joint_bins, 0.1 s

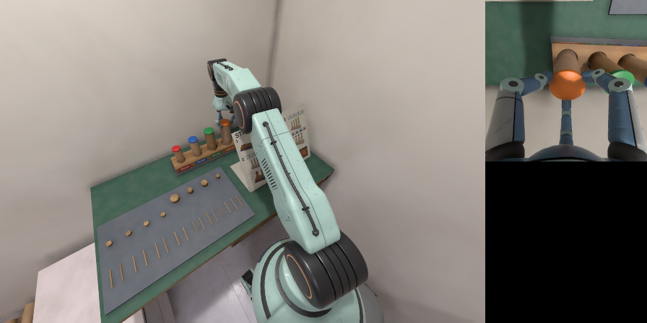R joints 12 53 42 0 79 -71, 658 -139 184, 0 -2 -100, 50 86 -2, 51, tips 0 -31 146, 29 18 145, -29 18 146. Torso joints 303. Base. Camera 34 168 700, 53 -35 -77, -56 -83 0

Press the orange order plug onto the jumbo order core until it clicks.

128 128 128 128 128 128 65 128 118 133 141 136 137 115 135 137 128 128 128 128
